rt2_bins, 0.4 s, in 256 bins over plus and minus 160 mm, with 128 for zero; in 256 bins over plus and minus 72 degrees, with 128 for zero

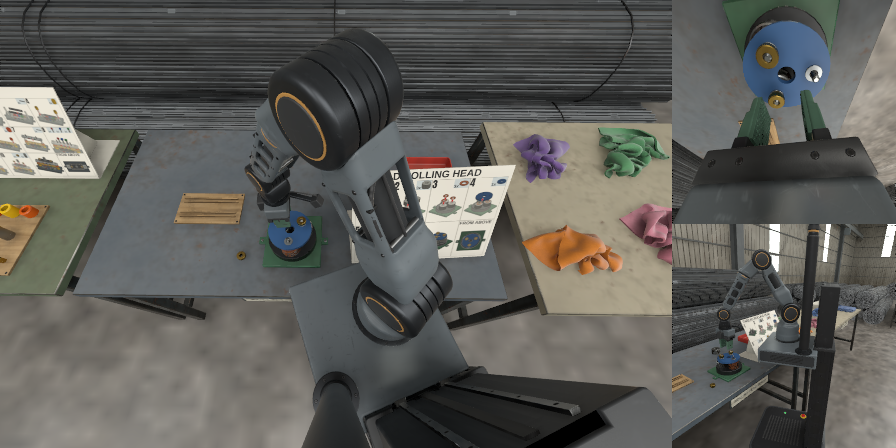R 380 159 165, 0 0 -100, -96 28 0, 40. Base. Head -20 63. Camera 0 145 800, 43 -16 -89, -34 -94 0

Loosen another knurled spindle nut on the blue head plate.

0 128 97 102 129 128 65 147 128 128 128 128 128
